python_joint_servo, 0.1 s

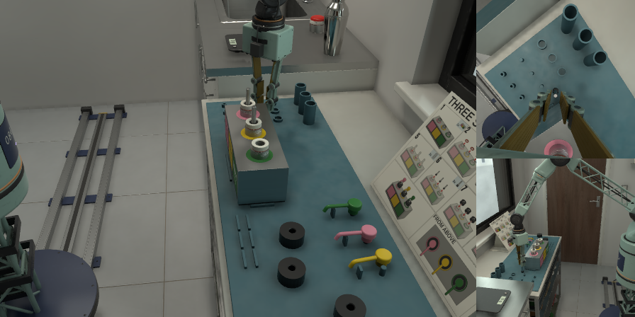R joints 1 53 96 0 32 -35, 853 -15 94, -1 0 -100, 57 -82 0, 25. Torso joints 224. Base. Camera 413 -1088 716, 26 77 -58, 95 -31 0
arm.servo_j([0.017, 0.917, 1.680, -0.007, 0.552, -0.614])
arm.gripper.move(0.025)
torso.move(0.224)
base.move(0.000, 0.000, 0.000)

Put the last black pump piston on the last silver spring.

arm.servo_j([0.015, 0.941, 1.678, -0.007, 0.528, -0.612])
